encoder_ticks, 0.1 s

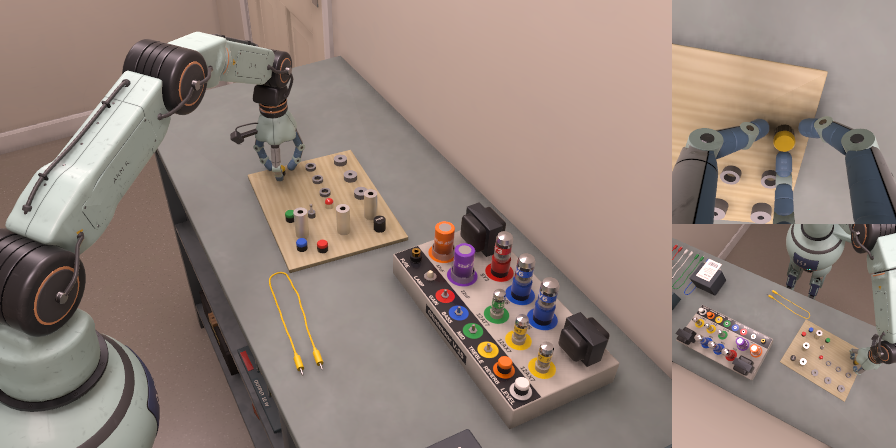R joints -38 62 55 -3 59 -22, 515 418 27, 0 1 -100, 47 88 1, 35, tips 0 -26 146, 22 13 146, -22 13 147. Torso joints 308. Base. Camera 84 -777 951, 32 68 -66, 89 -46 -4
1614,2751,2675,2010,2717,1798,35,0,-26,146,22,13,146,-22,13,147,308,0,0,2048

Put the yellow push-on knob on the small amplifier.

1613,2750,2675,2010,2717,1798,22,0,-17,146,15,8,146,-14,8,147,308,0,0,2048
